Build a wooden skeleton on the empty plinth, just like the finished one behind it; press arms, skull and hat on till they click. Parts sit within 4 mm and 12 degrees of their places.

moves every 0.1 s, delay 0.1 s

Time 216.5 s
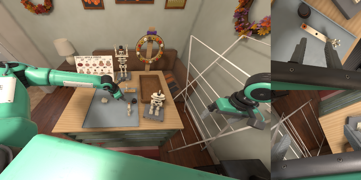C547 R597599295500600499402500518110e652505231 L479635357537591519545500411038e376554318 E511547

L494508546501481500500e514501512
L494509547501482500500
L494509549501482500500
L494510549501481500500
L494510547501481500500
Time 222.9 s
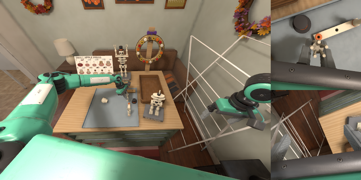C547 R597599295500600499402500518110e652505231 L483660373538591481455500411018e397575329 E511547

L509503485
L507504487
L503505493500499500500
L501507497
L500507499
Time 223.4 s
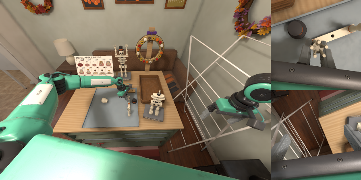C547 R597599295500600499402500518110e651505231 L486662369538591481456500410018e397576329 E511547

L500507499
L500507499
hold
hold
hold
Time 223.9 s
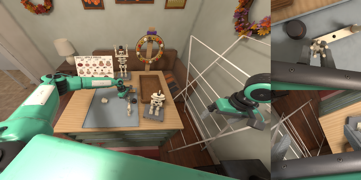C547 R597599295500600499402500518110e652505231 L486664369538591481456500410018e398578329 E511547

L499503499
L499506499
L499507499
L499509499
L499511499
L499513499
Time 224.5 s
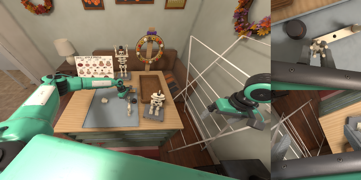C547 R597599295500600500402500518110e652505232 L486665369539590481456500410018e398579330 E511547

hold
hold
L499508498
hold
hold
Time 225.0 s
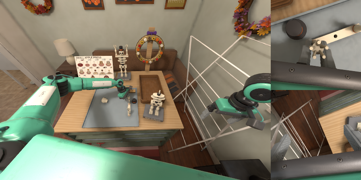C547 R597599295500600499402500518110e651505232 L486666369539590481456500410018e398579330 E511547

L499505498
L499502498
L499499498
L499497498
hold
